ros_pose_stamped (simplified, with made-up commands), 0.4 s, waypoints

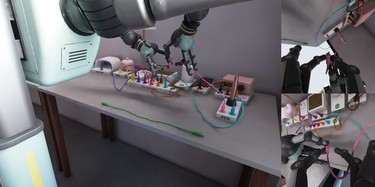R 481 -221 1010, 29 45 -84, 4 -89 -46, 34, tips 0 -27 145, 23 102 129, 0 25 146, -23 100 131. L 492 -191 983, 1 -88 -47, 77 -29 57, 7, tips 0 13 144, 23 -78 145, 0 -11 146, -23 -88 141. Base. Camera -255 -529 1180, 77 50 -39, 54 -84 -1
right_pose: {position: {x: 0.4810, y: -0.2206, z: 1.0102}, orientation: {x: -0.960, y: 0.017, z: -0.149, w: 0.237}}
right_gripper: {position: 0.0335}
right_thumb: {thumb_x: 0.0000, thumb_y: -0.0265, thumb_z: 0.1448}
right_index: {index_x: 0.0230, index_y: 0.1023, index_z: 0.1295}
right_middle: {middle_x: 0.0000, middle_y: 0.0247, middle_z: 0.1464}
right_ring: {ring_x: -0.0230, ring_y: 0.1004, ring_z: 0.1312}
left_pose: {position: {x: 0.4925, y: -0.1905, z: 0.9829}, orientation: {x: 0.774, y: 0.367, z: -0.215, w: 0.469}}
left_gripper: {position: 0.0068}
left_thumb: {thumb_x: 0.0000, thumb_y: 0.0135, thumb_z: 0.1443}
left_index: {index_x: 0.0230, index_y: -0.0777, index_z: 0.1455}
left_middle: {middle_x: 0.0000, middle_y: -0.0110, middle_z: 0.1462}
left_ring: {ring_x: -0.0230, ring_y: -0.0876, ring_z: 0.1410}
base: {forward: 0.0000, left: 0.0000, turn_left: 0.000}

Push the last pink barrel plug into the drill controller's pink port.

right_pose: {position: {x: 0.4824, y: -0.2127, z: 0.9943}, orientation: {x: -0.960, y: 0.016, z: -0.150, w: 0.237}}
right_gripper: {position: 0.0199}
right_thumb: {thumb_x: 0.0000, thumb_y: -0.0192, thumb_z: 0.1448}
right_index: {index_x: 0.0230, index_y: 0.1024, index_z: 0.1298}
right_middle: {middle_x: 0.0000, middle_y: 0.0173, middle_z: 0.1464}
right_ring: {ring_x: -0.0230, ring_y: 0.1028, ring_z: 0.1290}
left_pose: {position: {x: 0.4922, y: -0.1905, z: 0.9830}, orientation: {x: 0.774, y: 0.367, z: -0.216, w: 0.469}}
left_gripper: {position: 0.0000}
left_thumb: {thumb_x: 0.0000, thumb_y: 0.0058, thumb_z: 0.1414}
left_index: {index_x: 0.0230, index_y: -0.0776, index_z: 0.1455}
left_middle: {middle_x: 0.0000, middle_y: -0.0004, middle_z: 0.1419}
left_ring: {ring_x: -0.0230, ring_y: -0.0892, ring_z: 0.1402}
